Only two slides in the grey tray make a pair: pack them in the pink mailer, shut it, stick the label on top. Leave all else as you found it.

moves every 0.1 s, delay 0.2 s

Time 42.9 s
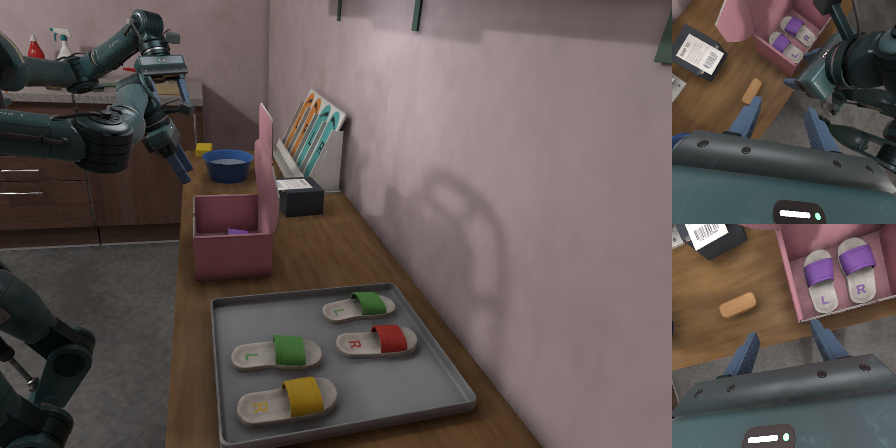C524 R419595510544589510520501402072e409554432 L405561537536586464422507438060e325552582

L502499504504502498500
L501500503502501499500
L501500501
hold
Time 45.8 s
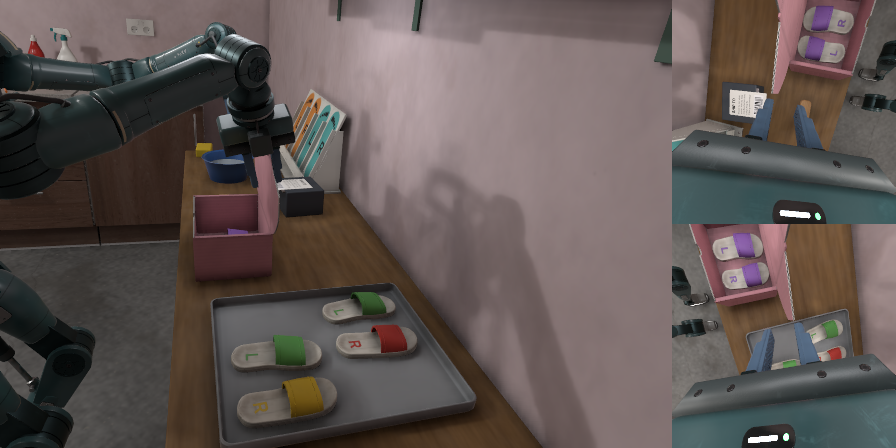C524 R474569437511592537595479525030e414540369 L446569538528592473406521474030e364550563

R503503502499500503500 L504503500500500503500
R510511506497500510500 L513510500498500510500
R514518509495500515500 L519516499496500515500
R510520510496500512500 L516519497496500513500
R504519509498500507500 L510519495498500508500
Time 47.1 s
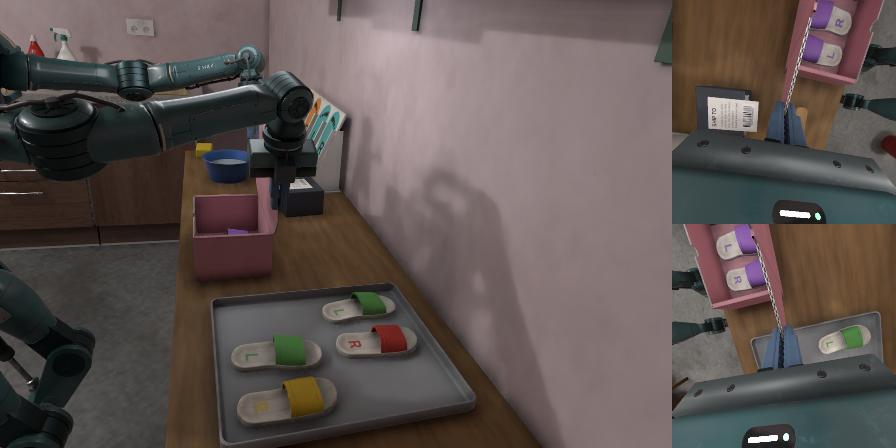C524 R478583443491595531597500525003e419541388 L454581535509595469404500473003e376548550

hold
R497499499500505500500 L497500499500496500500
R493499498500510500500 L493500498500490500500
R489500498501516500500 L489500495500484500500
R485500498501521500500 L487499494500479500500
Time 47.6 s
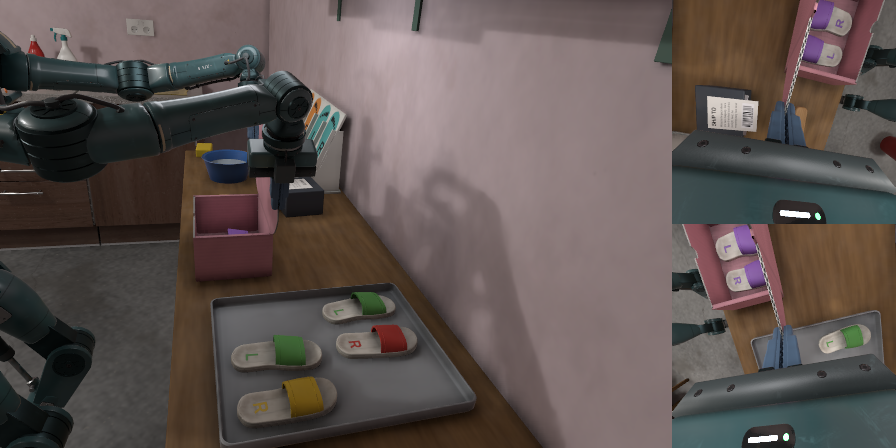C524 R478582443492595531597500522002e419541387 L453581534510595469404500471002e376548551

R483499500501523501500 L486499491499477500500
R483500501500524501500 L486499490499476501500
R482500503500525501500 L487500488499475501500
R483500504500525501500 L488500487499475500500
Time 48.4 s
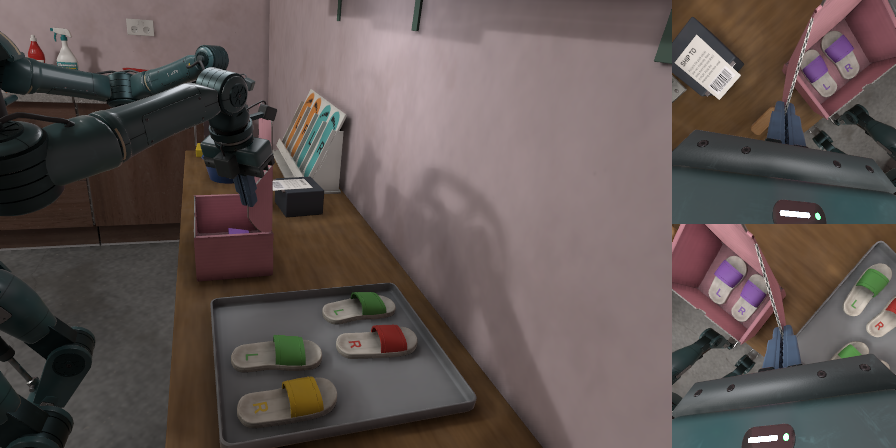C524 R464582444515595529590499456002e414544368 L442582526527595483444501417002e363557562

R487501512500525501500 L495500483498475500500
R487501513501525501500 L497500482499475500500
R488501513501525500500 L498500482499475499500
R489502514501524499500 L499501482499476498500
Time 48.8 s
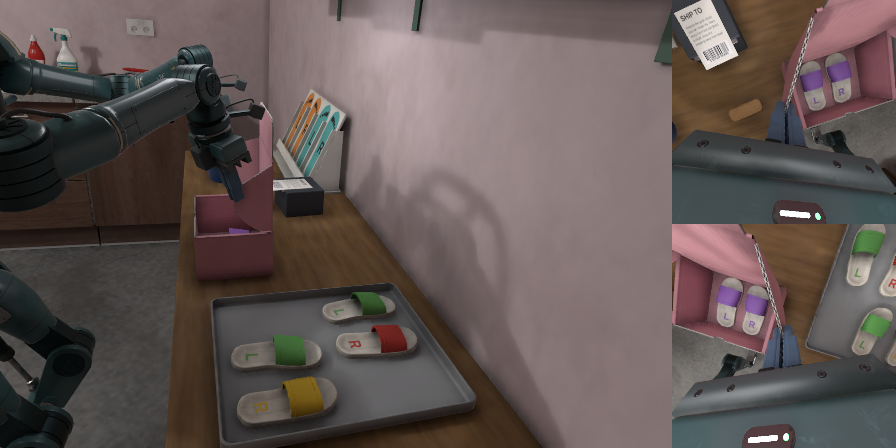C524 R458582449525595521567499426002e415543370 L439582519532595494480501402002e365559561

R489503514502524497500 L499502482499476496500
R489505513503522495500 L498504483499478494500
R489508511505519492500 L496506484500481490500e503504495
R489511508506516489500 L495509486500484487500e499505499
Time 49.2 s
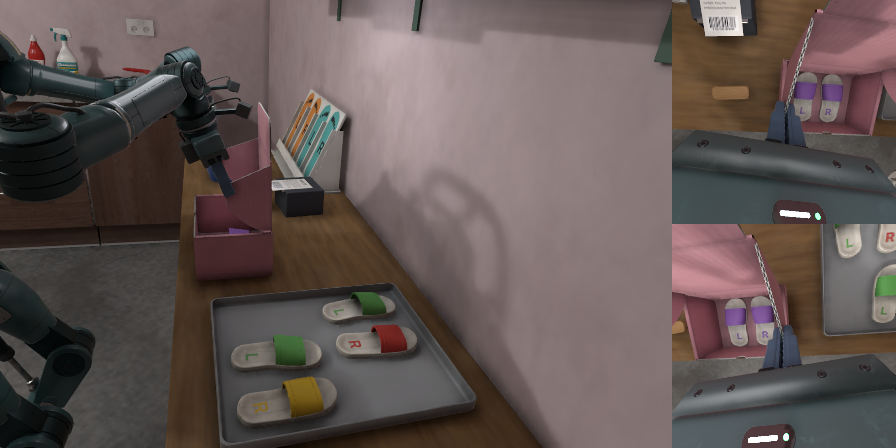C524 R453583455534593512535499406002e417543377 L439582511535593507517501402002e370560555

R489514503506510486500 L493512491501491485500
R490517498505503484500 L490514496503497484500
R491517495504498484500 L489515499504502484500
R493517493503495486500 L491514501505505486500
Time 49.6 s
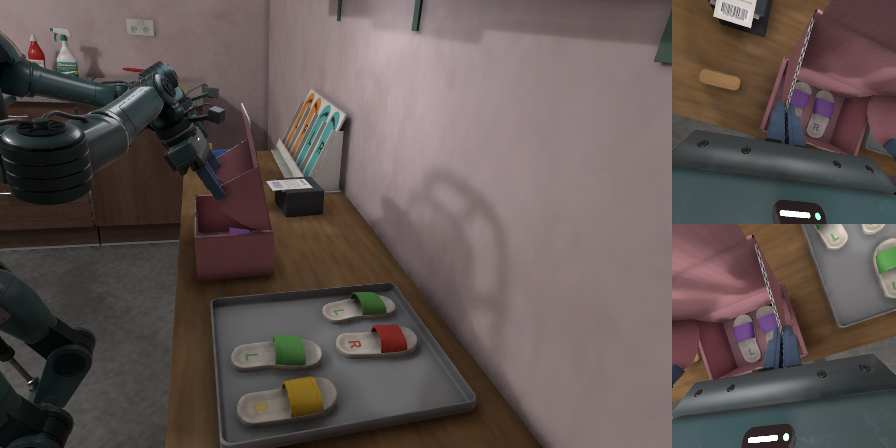C524 R449586459549587508513502401002e417547379 L437586506547586518539498408002e369563554

R495515492501494488500e495508485 L492512502505507489500
R497512493500494491518e496503487 L494508503504507492500
R499508495499496495500e497503492 L496504502502504496500
hold
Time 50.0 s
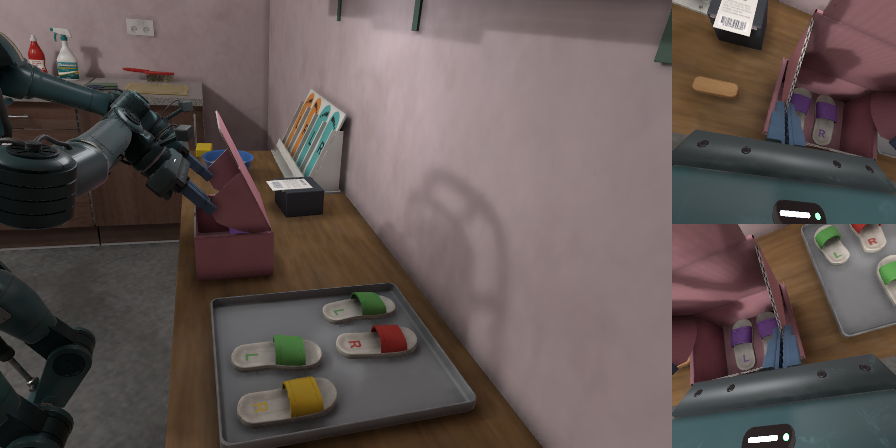C524 R445593457570570516520503402002e415552373 L432593506568570522532498405002e361569559

R501500500
hold
hold
hold
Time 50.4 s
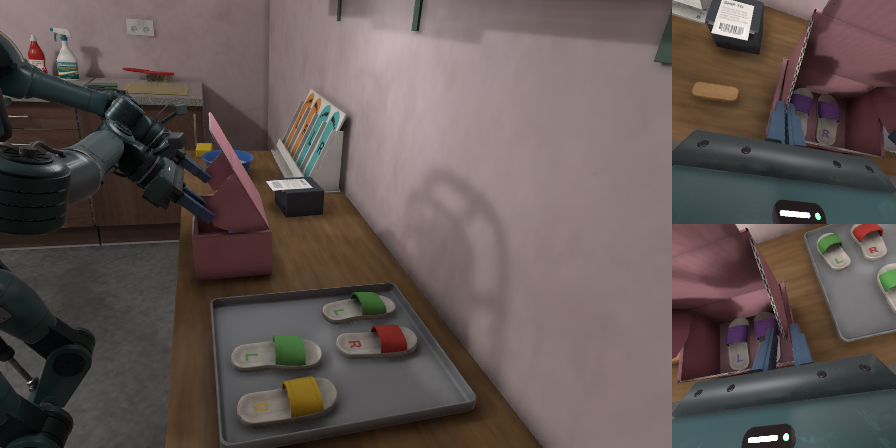C524 R445595456572567518523501403020e414552371 L431594507571567521529499404002e359569561

R492489496501501501500
R486478491502504503507
R495476486505509507500
R507480482508514512509
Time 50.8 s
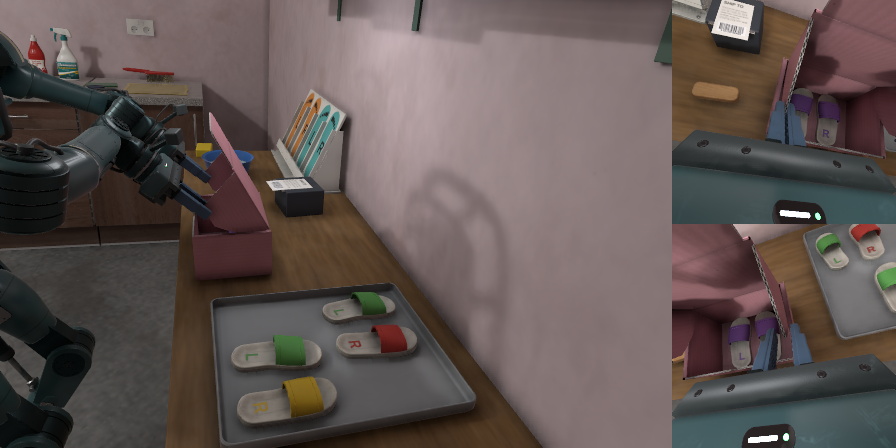C524 R443592455571568518522502402020e414552371 L431594507571567521529499404002e359569561

R514481482510518514500
R516481483511519515507
R517482488511519516500
R518481492511519516506e501490501
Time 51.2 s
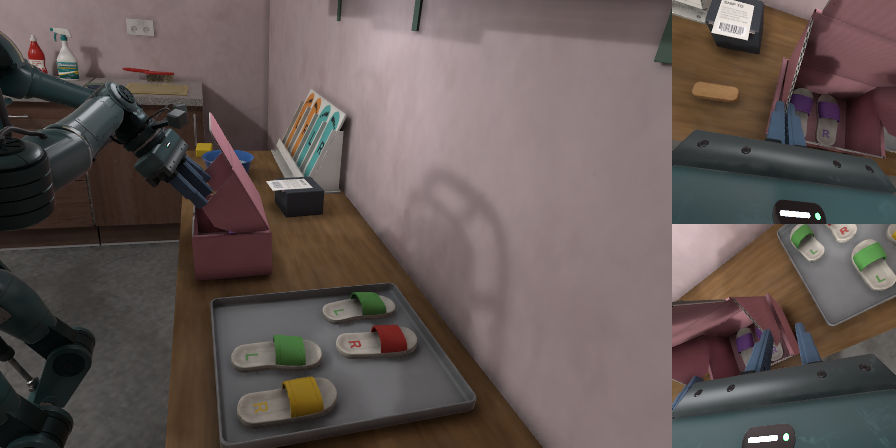C524 R446582447562578512498517402036e413548366 L431594507571567521529499404002e359569561

R518481498510519516500
R518480502511519516506
R517481506511519516500
R518480508511520515506
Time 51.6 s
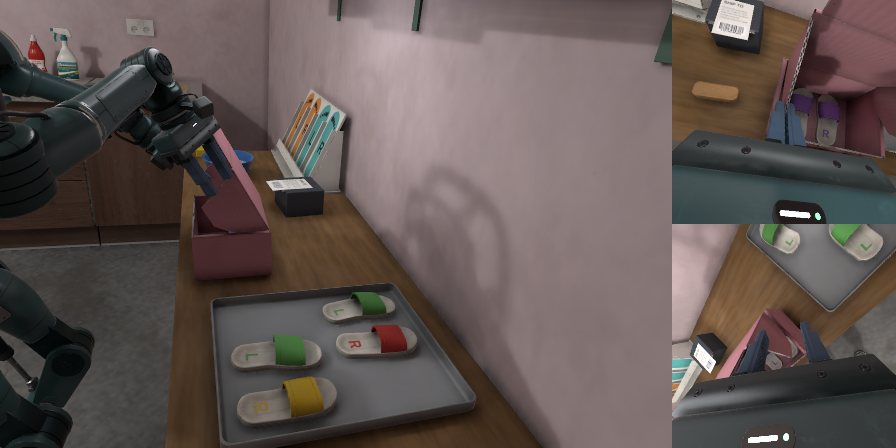C524 R453574444545589511463529412049e413544366 L431594507571567521529499404002e359568561

R518479510511520515500
R517480511511519515506
R514481514510518515500
R510484520510518515500
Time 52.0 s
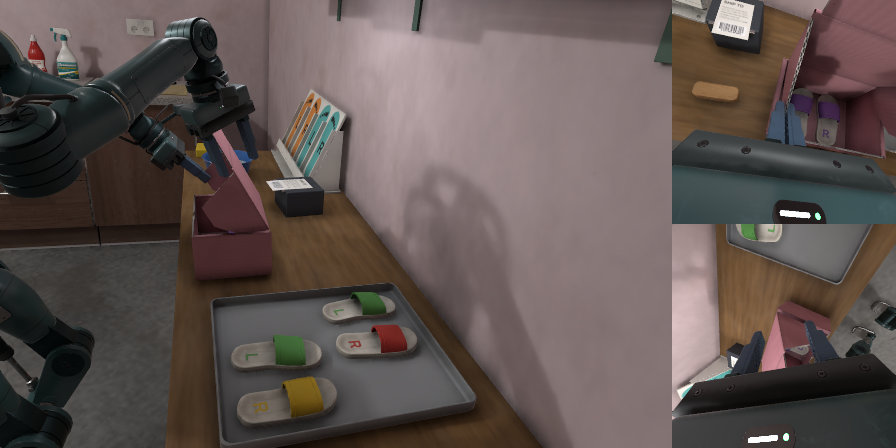C524 R461565448527595516432531433061e416541375 L431594507571567521529499404002e359568561

R502488531509517513500
R494492540509515512500
R487496551508514511500
R483499553507513510500
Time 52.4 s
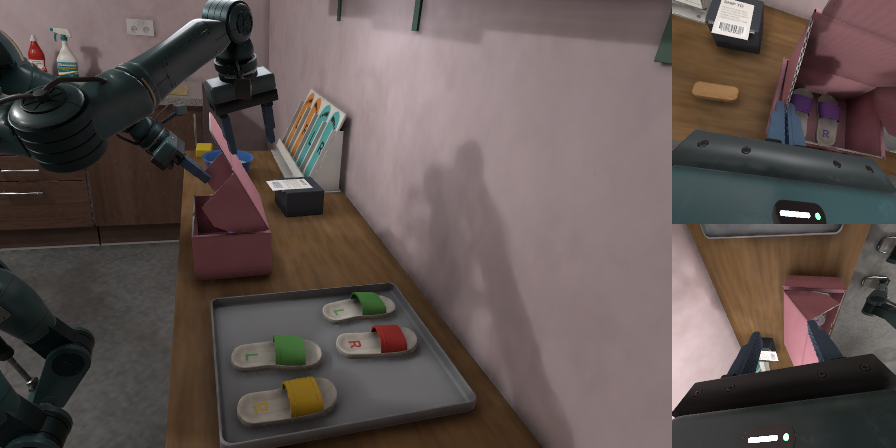C524 R465559456513596525413523456063e419537387 L431594507571567521529499404002e359568561

R488500534505508506500
hold
hold
hold
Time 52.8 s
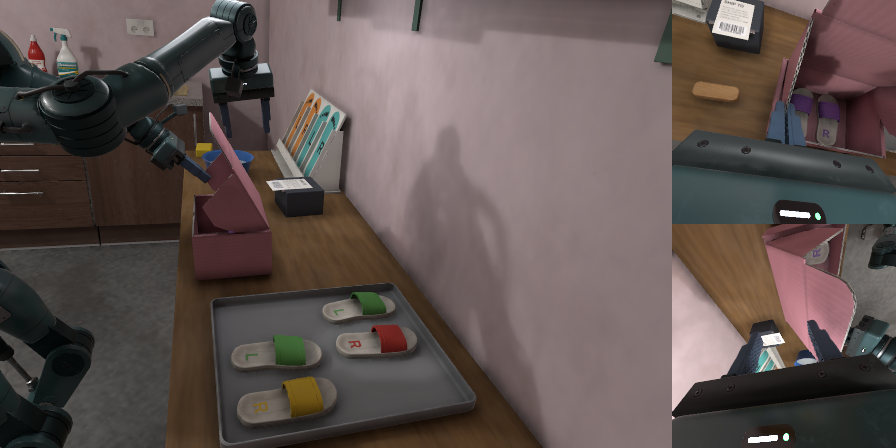C524 R459558477504594533404513475063e419537401 L431594507571567521529499404002e359568561

hold
hold
R489505497500501500500
R480509495500503500500
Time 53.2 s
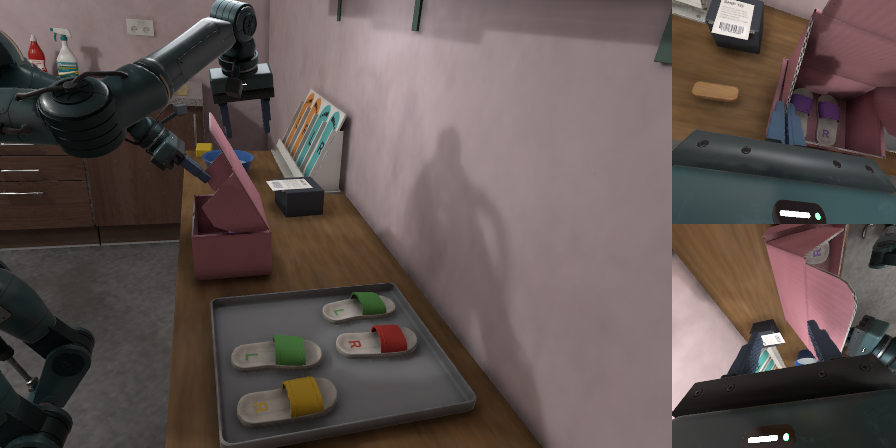C524 R460558476505594534404514475063e419537401 L431594507571567521529499404002e359568561

R481511495
R486511497 L500500500
R489514498
R492516498
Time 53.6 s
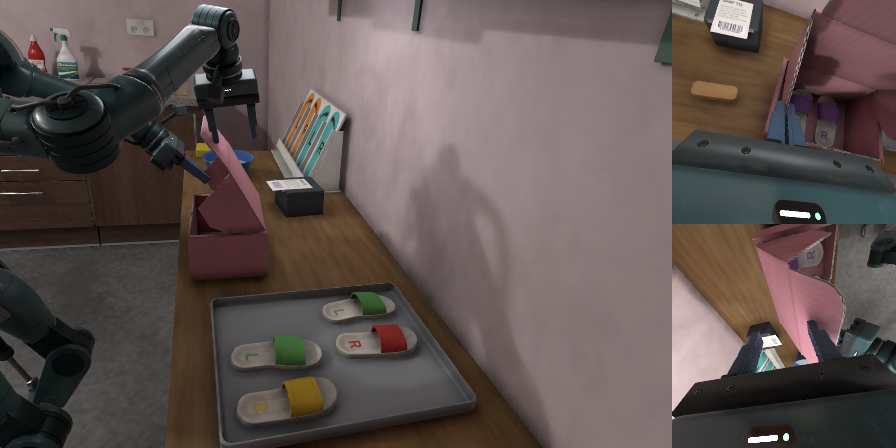C524 R453561475506594534404514478063e419541396 L431594507571567520528499404002e358569561

R494519498499500501500
R496521498
R496522498
R496522498499500500500
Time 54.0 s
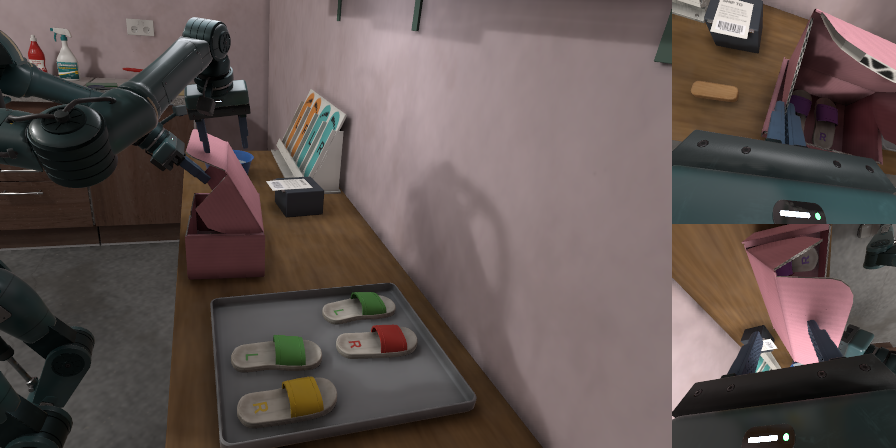C524 R449567474505594534403513478063e419545393 L431594507571567520528499404002e358569561

R499521499499499501500
R503521500499499502500
R506519501
R508517502499500501500
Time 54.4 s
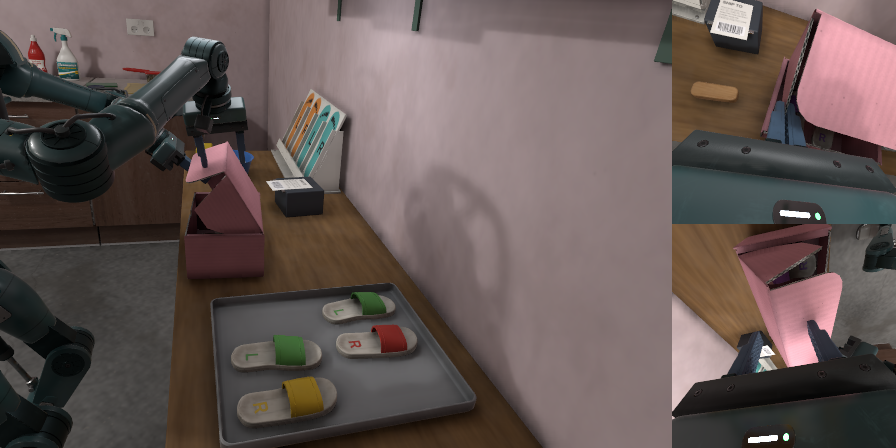C524 R448575474504594533403512477063e418549391 L431594507572567520528499404002e358569561

R508516502499500501500
R508516501499500501478
R505510500
R502505500
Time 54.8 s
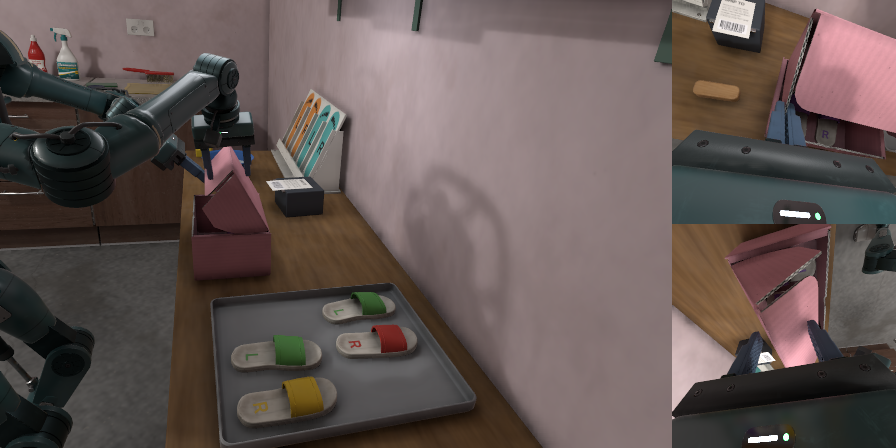C524 R450581474501595532403509477063e418551392 L431594507570568521529499404002e359568561

hold
hold
hold
L501499500500501498518
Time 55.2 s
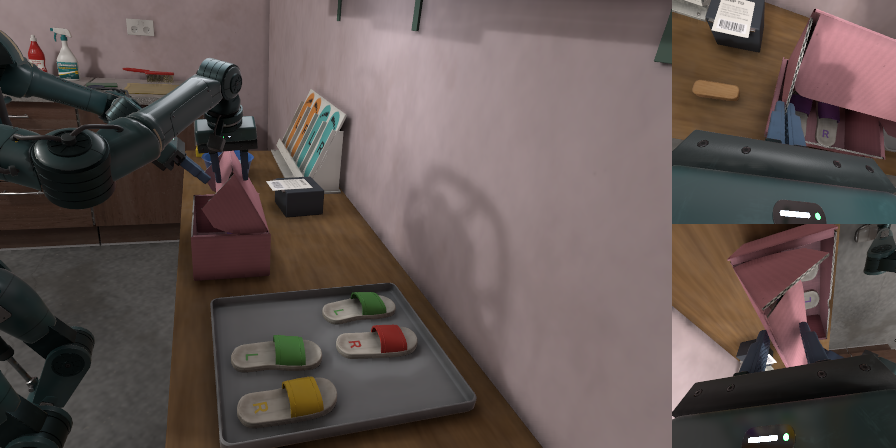C524 R451582474501595532403509477042e418552393 L431594507570568521529499404002e359568561

hold
L500499500
hold
L498500500
L494495498
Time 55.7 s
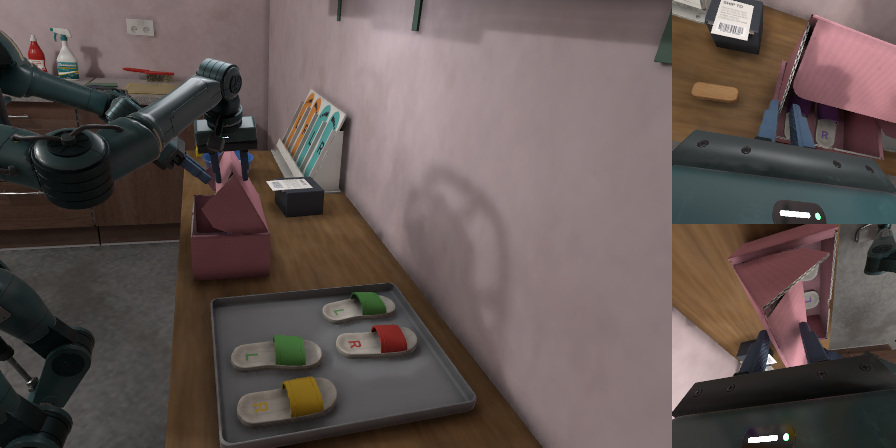C524 R451582474502595532403509477042e418552393 L432594507571567520528499404020e359568561

R499502501500500500496 L488490497
R498504500501500498500 L485487499
R496506499501500495495 L484487505
R493510498502500491500 L484490515
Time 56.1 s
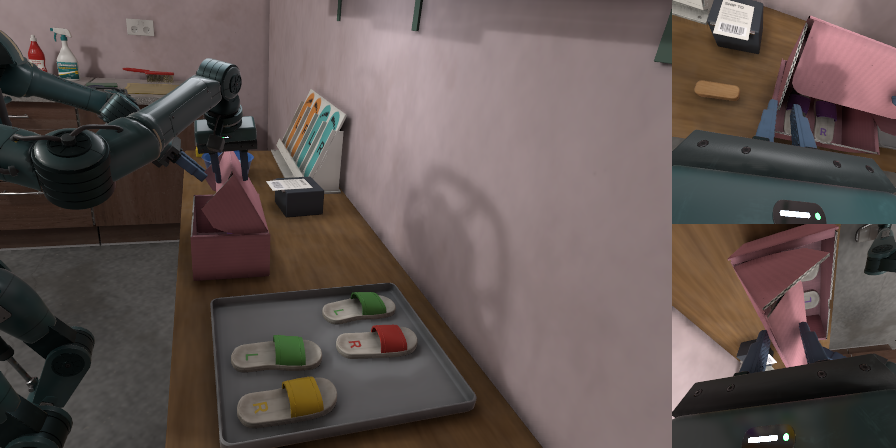C524 R451582474502595532403510478040e418552393 L429592506572567520528499404020e358568562

R490513498503500487496 L485494524
R489517497504500484500 L488497528
R489519497505499482500 L493500528502501501507
R490521497505499481500 L506503524510507503500
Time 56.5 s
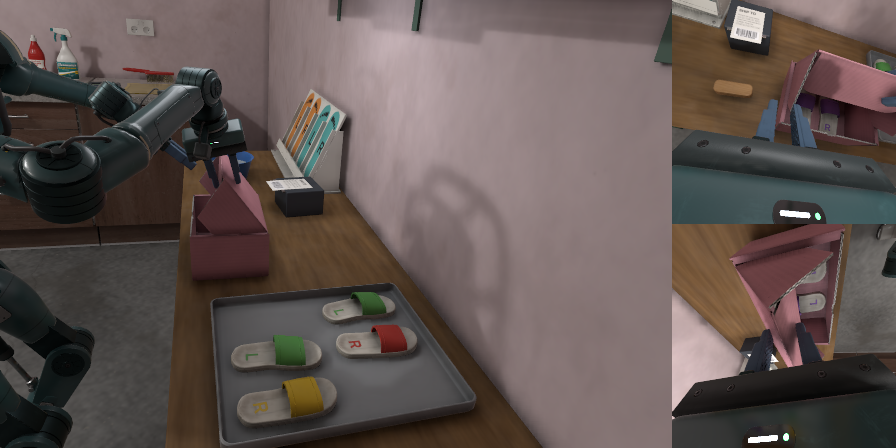C524 R449585474513593535405521478033e417556386 L422587511572567520528499404020e352565568

R492522498505500481500 L518505521518514505514
R494522498504500482500 L524506520521517506500
R494520498503500485505 L524506519521517506507
R492516498500500499500 L523506519522517506500
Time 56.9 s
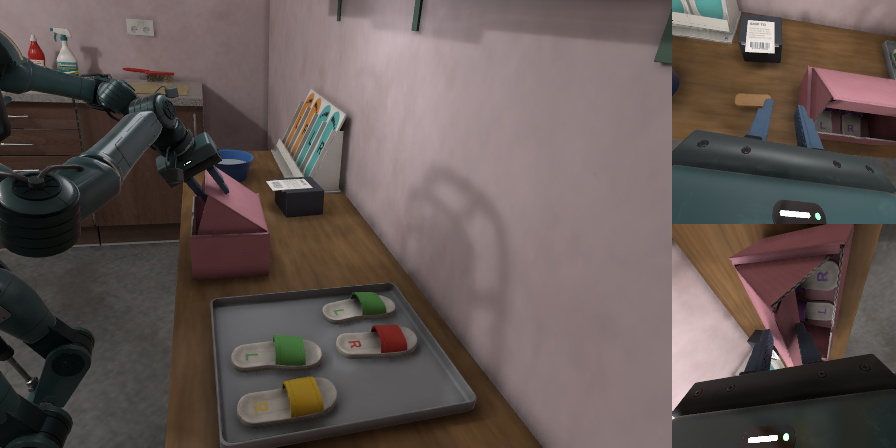C524 R444593473542581542417553481033e413563377 L424588523571567522517513402035e345561573

R491511497497500513509 L522505519522517506507
R490510497494500521500 L523505519522518506500
R491510497493500523510 L523505519522518506508e505487501
R491510498494500523500 L523506519521518506500e506487500
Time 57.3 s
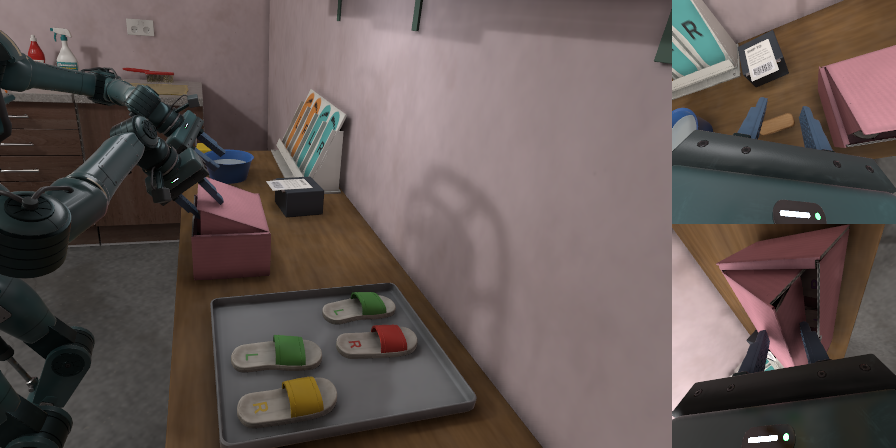C524 R440599472544579543419556481048e411567374 L434590532571566525489545411049e346557574

R493509498494500523500 L523505518521518506507e506491499
R495508499494500520500 L523505519522517506500
R497507499495500517500 L522505519522517506507
R499508500497500514500 L522505519522518506500
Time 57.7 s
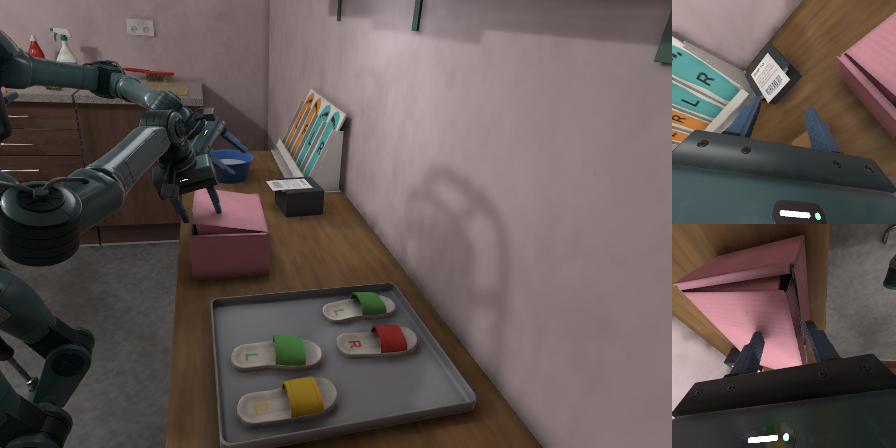C524 R436603471514593535405523478059e413565379 L445593540572564526462568437065e349552574

R500509500498500510500 L521505517520516506500
R500507500 L513503510513510504500
R500504500499500501500 L504501503
hold
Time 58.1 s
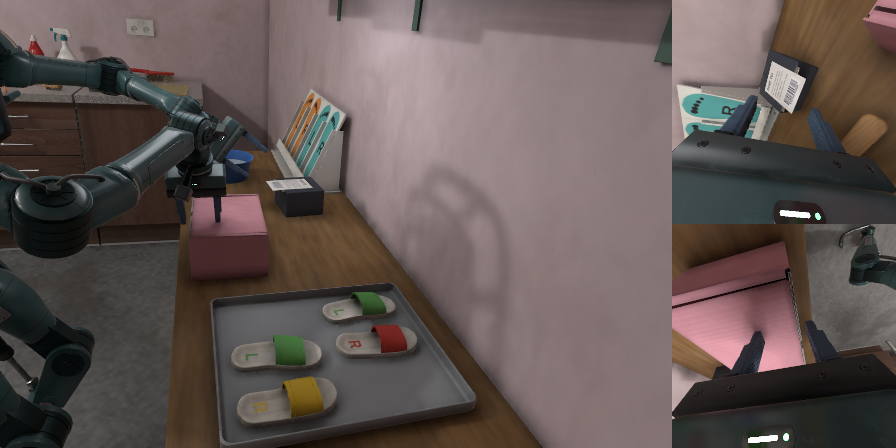C524 R435605471494595531403501477058e413566384 L455595548574562528444579474072e352549572

hold
R502489500500499500500 L507509504500499500500
R507474499500498499481 L514518507500498500500
R518468497501496496500 L515519507499498500500
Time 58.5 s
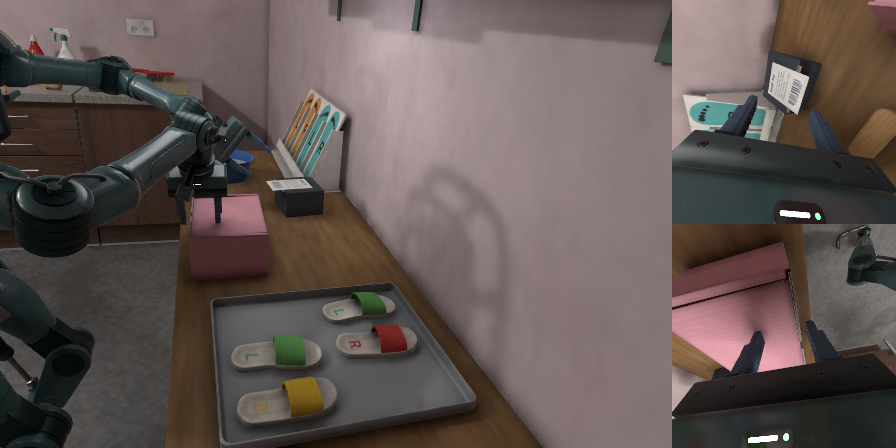C524 R435605471493595531403501477058e413566384 L456595549574562528442579479072e353549572

R527470495501493492461 L513515506
R534473493501491490500 L512512506500499500500
R537474493502490490460 L511511505
R538475493502490490500 L510510504
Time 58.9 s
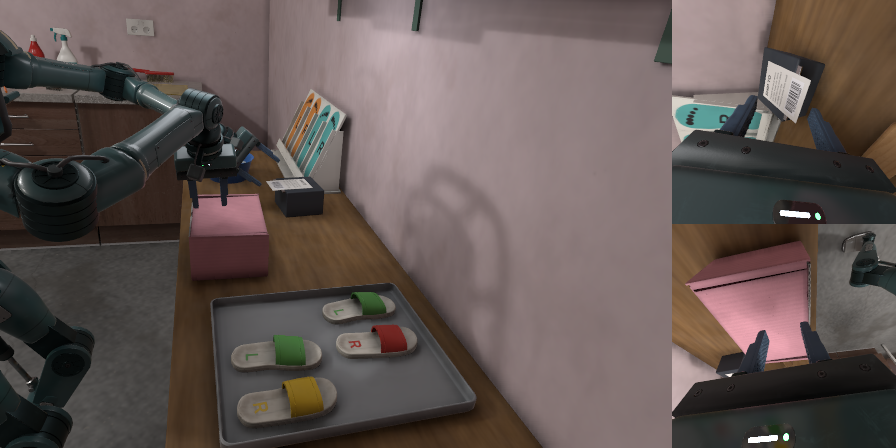C524 R442593469497595531405507471041e416559385 L462602552573562529443579477072e357553568

R535476493502490490500 L509508504
R522485496501494493500 L505505503
hold
hold
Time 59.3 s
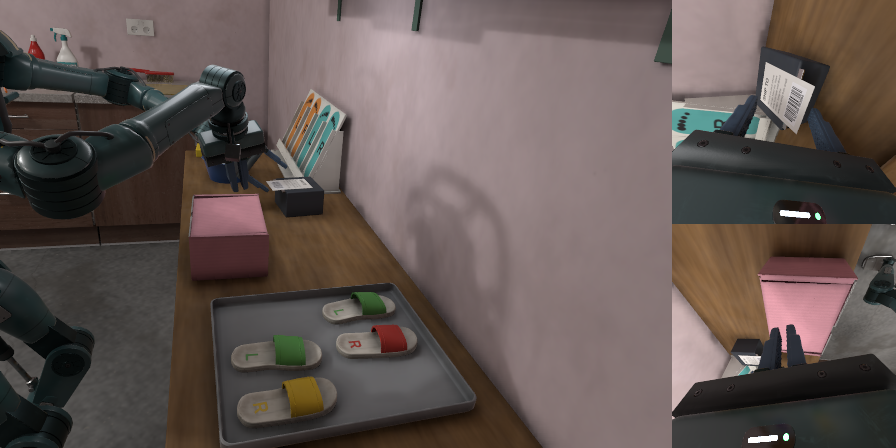C524 R459582465506594534413521457005e417552386 L466607554573562530443579477072e360555565

L500499500500500500460
L500500500500500500460
L500500500500500500460
R500500500 L500500500500500500460
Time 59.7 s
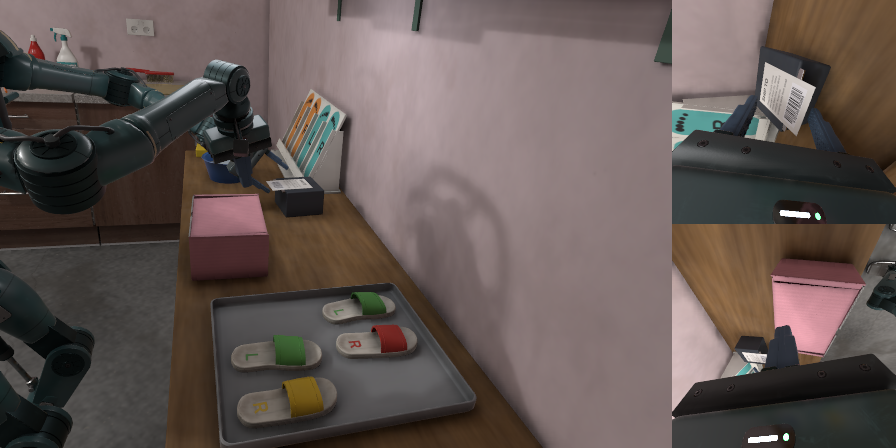C524 R460581465508594534414524455000e418551386 L467607554573562530443579477069e360555565

L501499500500500499460
L503499501500499499460
L504500502500499499466
L503501501
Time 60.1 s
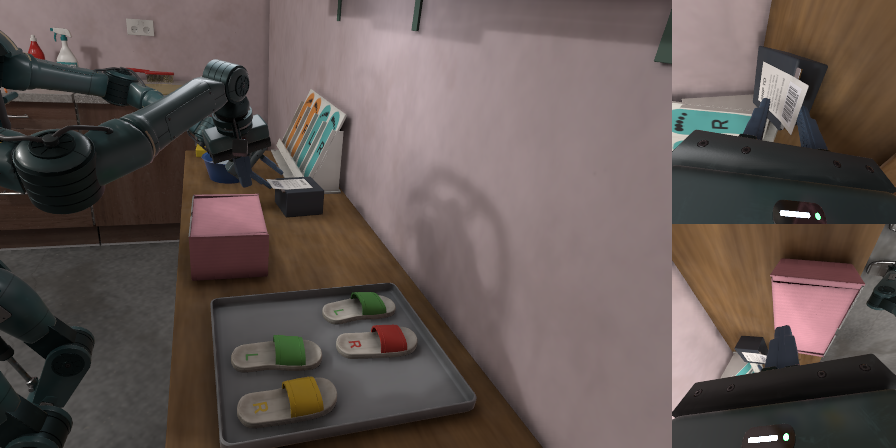C524 R460581465508594534414524455000e418551386 L466607554573562530442578477034e360555566

hold
hold
hold
hold
